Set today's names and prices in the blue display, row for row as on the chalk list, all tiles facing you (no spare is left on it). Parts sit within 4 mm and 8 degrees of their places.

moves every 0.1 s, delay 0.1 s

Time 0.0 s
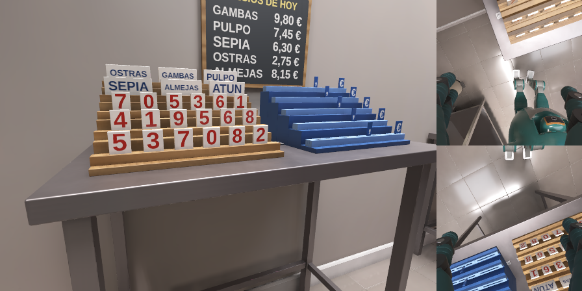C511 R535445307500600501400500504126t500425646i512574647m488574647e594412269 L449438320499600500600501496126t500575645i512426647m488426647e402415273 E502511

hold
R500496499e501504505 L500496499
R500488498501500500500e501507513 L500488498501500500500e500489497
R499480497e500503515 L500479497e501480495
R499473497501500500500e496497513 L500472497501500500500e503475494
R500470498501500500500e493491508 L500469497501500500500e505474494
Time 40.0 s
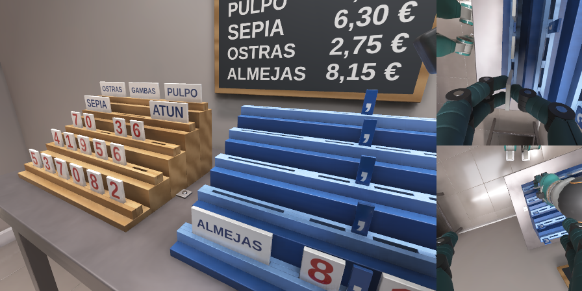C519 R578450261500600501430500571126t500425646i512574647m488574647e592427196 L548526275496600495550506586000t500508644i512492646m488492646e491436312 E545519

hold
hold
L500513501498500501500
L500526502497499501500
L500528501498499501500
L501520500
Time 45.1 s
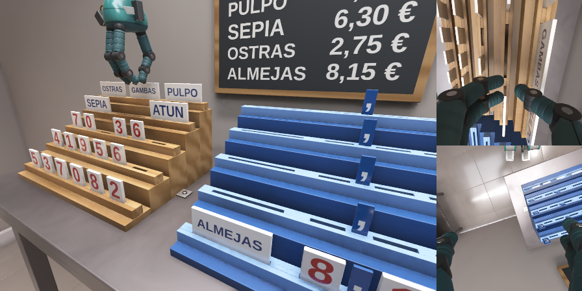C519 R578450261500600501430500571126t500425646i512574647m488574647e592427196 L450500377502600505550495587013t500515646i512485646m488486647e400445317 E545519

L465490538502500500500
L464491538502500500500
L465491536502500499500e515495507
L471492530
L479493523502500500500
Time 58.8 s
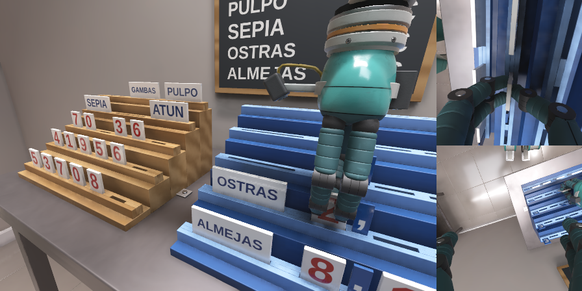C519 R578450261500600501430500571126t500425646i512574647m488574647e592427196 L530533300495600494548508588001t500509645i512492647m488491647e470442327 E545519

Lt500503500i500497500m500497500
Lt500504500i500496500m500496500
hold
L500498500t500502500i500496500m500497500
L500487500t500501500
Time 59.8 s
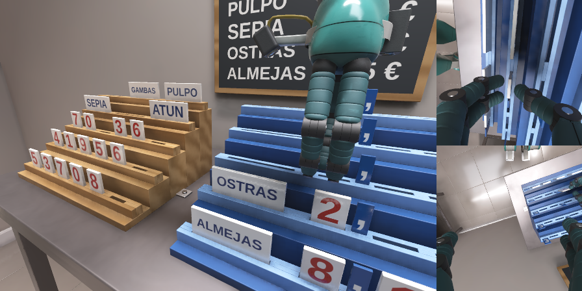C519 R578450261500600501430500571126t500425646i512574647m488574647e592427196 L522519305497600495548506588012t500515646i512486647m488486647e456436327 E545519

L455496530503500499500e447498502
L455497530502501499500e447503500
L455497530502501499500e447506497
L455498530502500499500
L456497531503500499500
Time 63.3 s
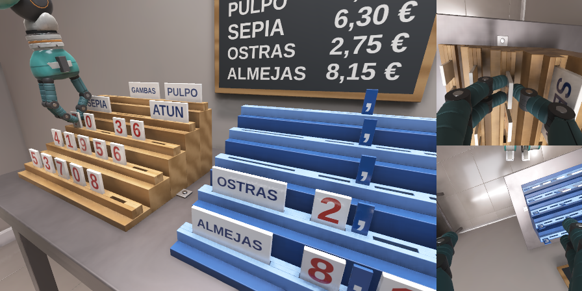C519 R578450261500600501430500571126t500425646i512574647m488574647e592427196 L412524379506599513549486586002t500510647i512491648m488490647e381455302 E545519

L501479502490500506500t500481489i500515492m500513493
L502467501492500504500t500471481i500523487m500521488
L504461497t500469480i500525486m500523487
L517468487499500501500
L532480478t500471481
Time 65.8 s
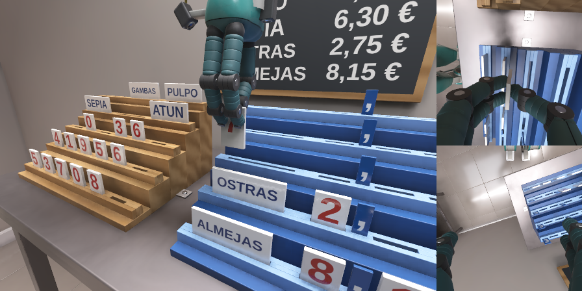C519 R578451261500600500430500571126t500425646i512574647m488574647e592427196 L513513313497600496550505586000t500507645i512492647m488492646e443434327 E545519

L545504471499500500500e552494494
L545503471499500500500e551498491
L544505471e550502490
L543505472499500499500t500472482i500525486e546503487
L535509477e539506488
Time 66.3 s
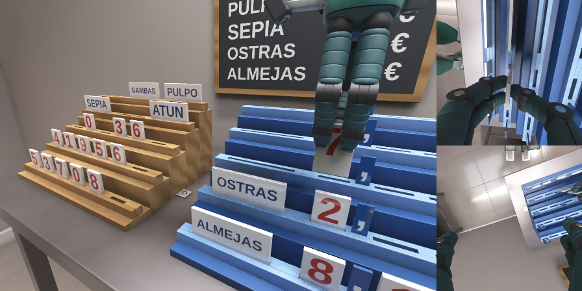C519 R578450261500600501430500571126t500425646i512574647m488574647e592428196 L535515298496600495550506586000t500507645i512492646m488492646e472434322 E545519

L527505483
L513504491
L503502497
hold
hold
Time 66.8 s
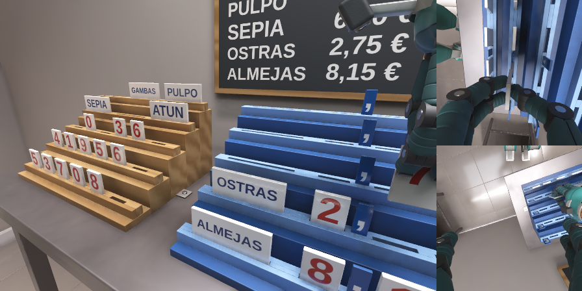C519 R578451261500600500430500571126t500425646i512574647m488574647e592427196 L544518292496600494550507586000t500507645i512492646m488492646e479435319 E545519

hold
hold
L500514501
L500527501500500501500
L500527501
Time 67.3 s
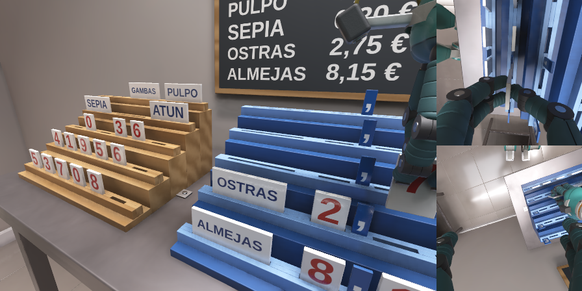C519 R578451261500600500430500571126t500425646i512574647m488574647e592427196 L544525292496600494550507586000t500507645i512492646m488492646e481438320 E545519

L501519501
L500514500
L499512500
L500510500
L500509500
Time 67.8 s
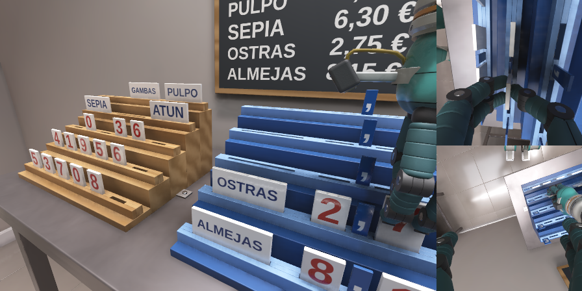C519 R578450261500600501430500571126t500425646i512574647m488574647e592427196 L544532292496600494550507586000t500507645i512492646m488492646e483442320 E545519

L500506500
hold
hold
hold
L500501500t500485493i500513494m500513494
Lt500499500i500501500m500501500
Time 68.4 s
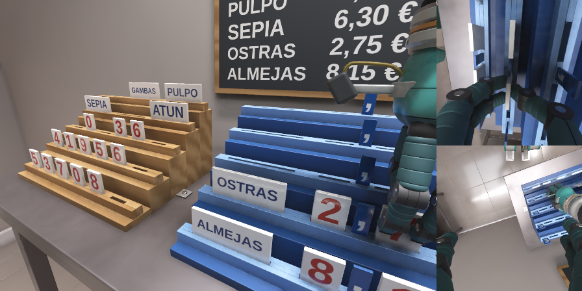C519 R578451261500600501430500571126t500425646i512574647m488574647e592427196 L544534292496600494550507586000t500508645i512492647m488492646e483443320 E545519

Lt500502500i500499500m500499500
Lt500503500i500497500m500497500
Lt500503499i500497499m500497499
Lt500504500i500495500m500495500
Lt500504500i500496500m500497500
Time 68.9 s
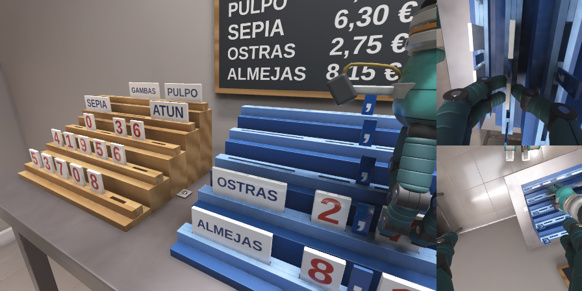C519 R578451261500600500430500571126t500425646i512574647m488574647e592427196 L544534292496600494550507586008t500513645i512487647m488487646e483443320 E545519

L500498500
L500487500t500502500i500499500
L499474501
L490468505501500499500
L479469511502500499500
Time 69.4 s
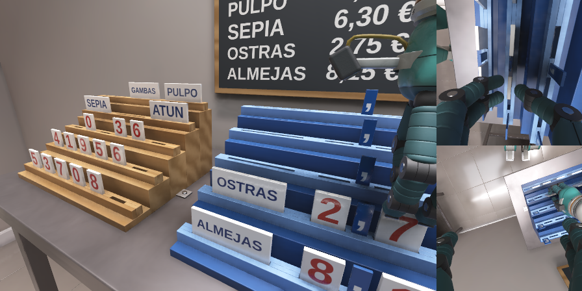C519 R578451261500600501430500571126t500425646i512574647m488574647e592427196 L542524293497600495550506586012t500515645i512485647m488486646e479438321 E545519

L466480518503500499500
L458492523503501499500e455489511
L454499525502500499500e451494511
L454501525502500499500e448499510
L454501525503500499500e447502507
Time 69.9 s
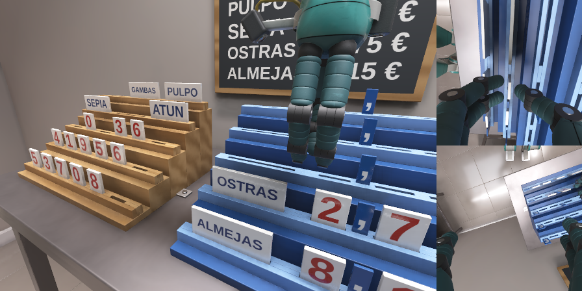C519 R578450260500600501430500571126t500425646i512574647m488574647e592427196 L518519307500600500550500586012t500515645i512485647m488486646e454433326 E545519

L453501525503500499500e446503503
L454501525503500499500
L454501526503500499500
L454501525503500499500
L453501525502500499500
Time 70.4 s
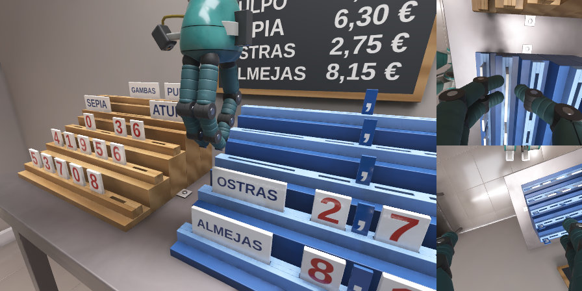C519 R578450261500600501430500571126t500425646i512574647m488574647e592427196 L492519321503600505550494586012t500515645i512485647m488486646e423438325 E545519

L453501525502500499500
L454501525503500499500
L454501525503500499500
L454501525503500499500
L454500525503500499500
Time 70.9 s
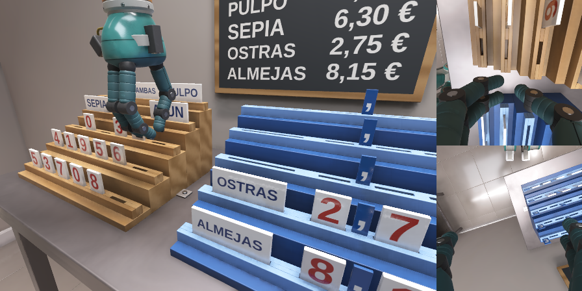C519 R578450261500600501430500571126t500425646i512574647m488574647e592427196 L469520333505599510550489586012t500515645i512485647m488486646e394448314 E545519

L454500525503500499500e465521471
L454501526503500499500e469521471
L456501525503500499500e475518473
L462501520e482513478
L472500515
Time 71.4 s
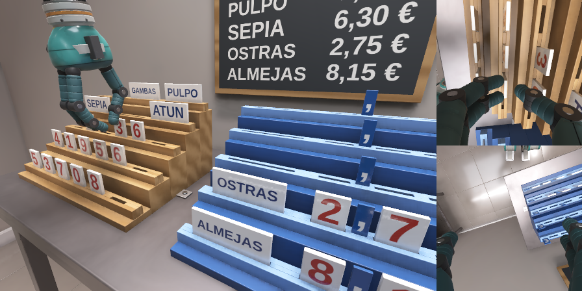C519 R578451261500600501430500571126t500425646i512574647m488574647e592427196 L445520346507599514550484585012t500515645i512485647m488486646e378458298 E545519

L485500509
hold
hold
hold
L501515500
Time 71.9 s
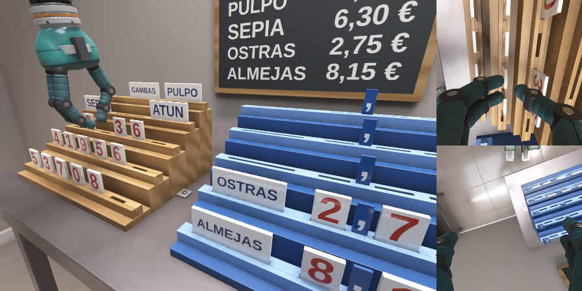C519 R578450261500600501430500571126t500425646i512574647m488574647e592427196 L441521349507599514550484585012t500515645i512485647m488486646e377459297 E545519

L501529499500499500500
L500530499
L500523499t500496500i500505500m500504500e502501503
L500513500m500505500
L500505500t500496500i500505500
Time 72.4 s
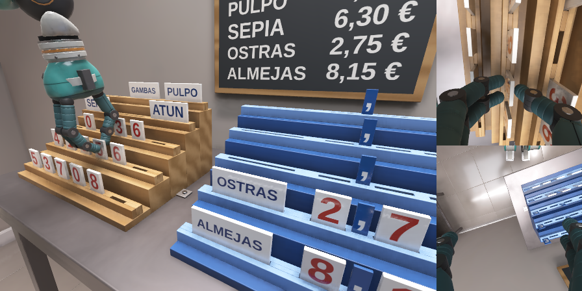C519 R578450261500600501430500571126t500425646i512574647m488574647e592427196 L441533348507599514549484586006t500512645i512489647m488489647e378458298 E545519

Lt500496500i500506500m500505500
L500499500499500501500t500496500i500506500m500505500
L500490501494500504500t500501500i500501500m500502500
L501478502490500506500t500489495i500509496m500508496
L502467501492500504500t500477487i500517490m500517491
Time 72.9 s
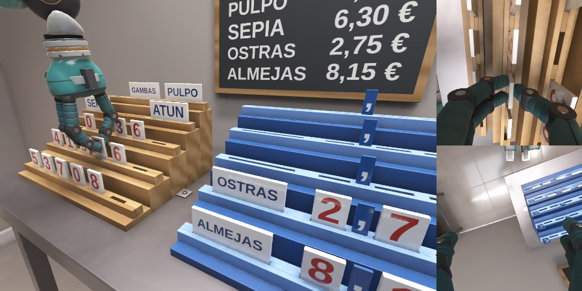C519 R578450261500600500430500571126t500425646i512574647m488574647e592427196 L442527348501600505550495587001t500510645i512492647m488493646e381456302 E545519

L505462498t500469480i500524486m500523487
L517467490t500471481
L531478482499500501500m500523487
L541489478t500472483i500524487
L545497476499500501500
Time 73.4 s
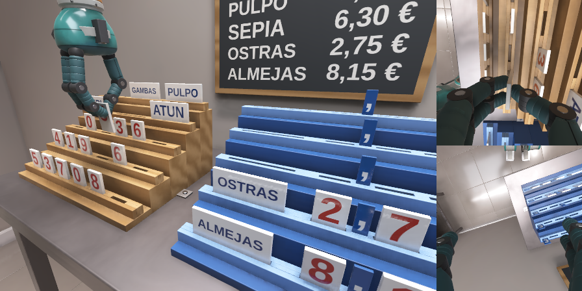C519 R578450261500600500430500571126t500425646i512574647m488574647e592427196 L454514342500600503550498587000t500508644i512493646m488493646e387452308 E545519

L545501475498500500500
L544501475498500500500
L544501476e538482521
L545501476499500500500
L545500476499500500500
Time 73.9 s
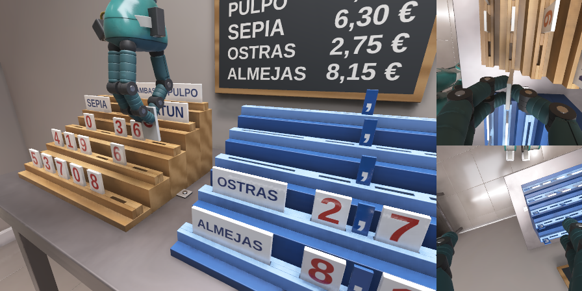C519 R578450260500600501430500571126t500425646i512574647m488574647e592427196 L478514328499600501550500587000t500508644i512493646m488493646e406442320 E545519

L545501475498500501500
L544501475
L545501476499500500500e550484509
L545501476498500500500e552485505
L545500476
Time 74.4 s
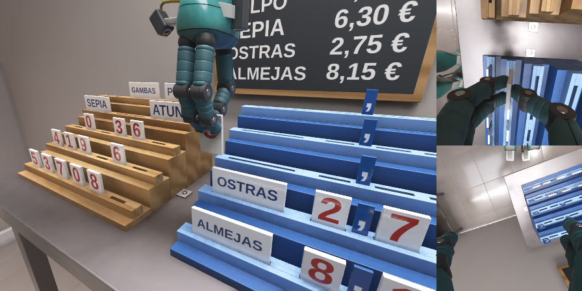C519 R578450261500600500430500571126t500425646i512574647m488574647e592427196 L503515315497600498550503587000t500508644i512493646m488493646e434434326 E545519

L544500475
L544501475499501500500
L545501476498501500500
L545500476498500500500
L544500476e548499487
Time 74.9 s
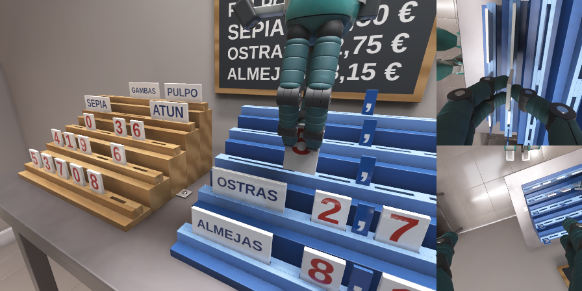C519 R578451261500600500430500571126t500425646i512574647m488574647e592427196 L527515301496600496550505586000t500508644i512493646m488493646e462432324 E545519

L545501476499500500500e547500484
L545502475
L543505476499500500500
L536505480
L527504485
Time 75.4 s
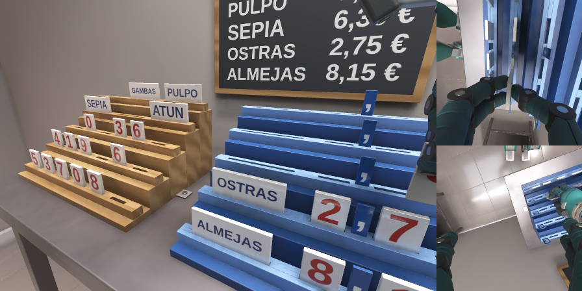C519 R578451261500600500430500571126t500425646i512574647m488574647e592427196 L552517287496600495550507586000t500508644i512493646m488493646e486435315 E545519

L514503492
L504501498
Lt500473483m500524486
hold
hold
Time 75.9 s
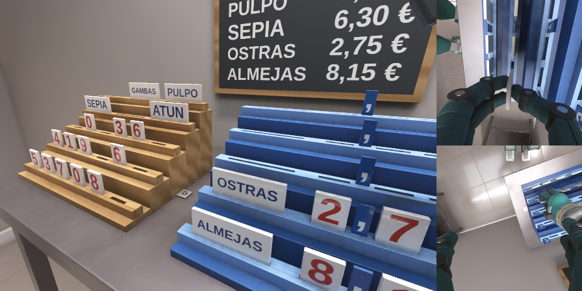C519 R578451261500600500430500571126t500425646i512574647m488574647e592427196 L554518286496600495550507586000t500508644i512493646m488493646e490436313 E545519

hold
L500514501498499501500
L500527501497499501500
L500528501498499501500
L500519500
L500514500
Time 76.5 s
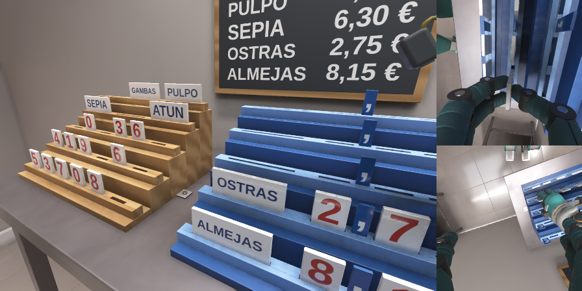C519 R578451261500600500430500571126t500425646i512574647m488574647e592427196 L554528286495600492549510587000t500508644i512493646m488493646e492442314 E545519

L500511499
L500510500
L500510500
L500507500
hold
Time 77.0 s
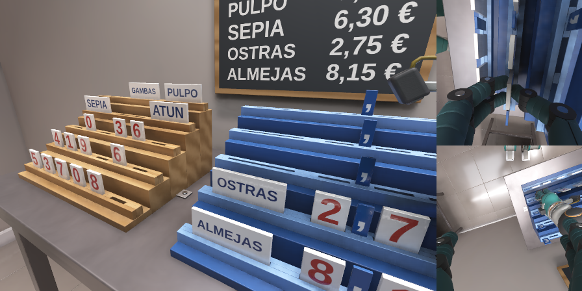C519 R578451261500600500430500571126t500425646i512574647m488574647e592427196 L554534286495600492549510587000t500508644i512493646m488493646e493445315 E545519

hold
Lt500479488i500519490m500519490
L500501501t500493497i500507497m500507497
Lt500501500i500499500m500499500
Lt500502500i500498500m500498500
Lt500503500i500497500m500497500
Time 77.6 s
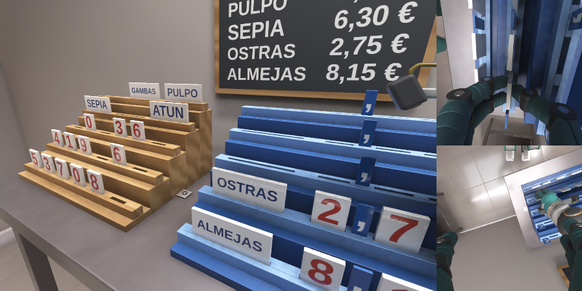C519 R578451261500600501430500571126t500425646i512574647m488574647e592427196 L554534287495600492549510587003t500511645i512491647m488491646e493445315 E545519

Lt500503500i500497500m500497500
Li500497500m500497500
L500498499i500496500m500497500
L500486499t500501500m500497500
L498474501t500502501
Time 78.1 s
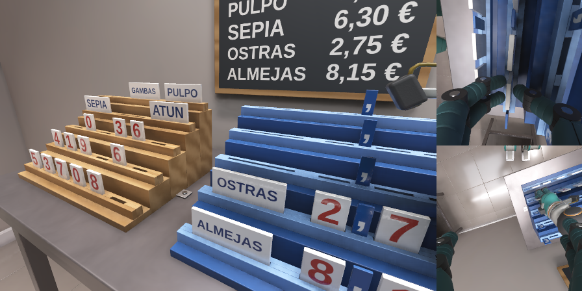C519 R578451261500600500430500571126t500425646i512574647m488574647e592427196 L554532286495600492549510587009t500514645i512487647m488487646e492444315 E545519

L491467506
L482467513501500500500
L471476523501500499500e465480512
L462487530501500499500
L457493533502500499500
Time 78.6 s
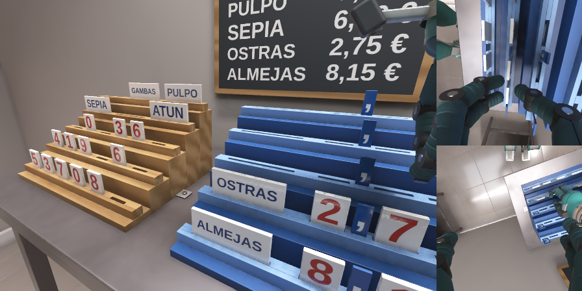C519 R578451261500600501430500571126t500425646i512574647m488574647e592427196 L540517298497600494549507587012t500515645i512486647m488486646e477434320 E545519

L456495533
L457495533501501500500
L457495533502501500500
L456496533502500500500
L457495533e451501503
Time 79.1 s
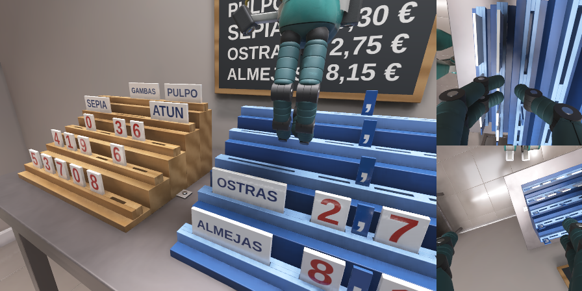C519 R578451261500600501430500571126t500425646i512574647m488574647e592428196 L516515316498600497549504587012t500515645i512486647m488486646e449434327 E545519

L457495533501500500500
L457495532502500500500
L457496533502500499500
L457495533
L457495533502500500500
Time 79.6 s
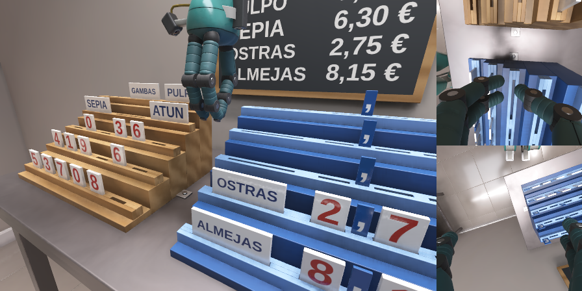C519 R578451261500600501430500571126t500425646i512574647m488574647e592428196 L495512332499600499549501587012t500515645i512486647m488486646e422438325 E545519

L458495533502500500500
L457495533502500500500
L457495533502500500500
L457495533502500499500
L458495533502500499500
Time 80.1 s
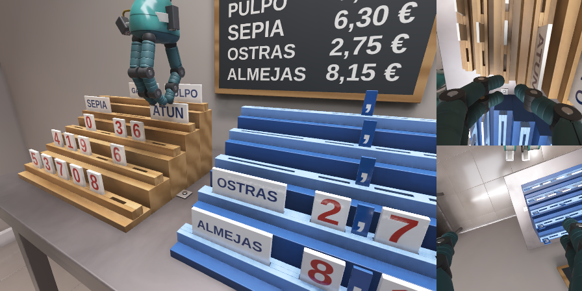C519 R578451261500600501430500571126t500425646i512574647m488574647e592428196 L471510350501600502549498587012t500515645i512486647m488486646e403445319 E545519

L457495533502500500500
L457495533502500500500
L457495533502500500500
L458495533502500499500
L458495533502500499500
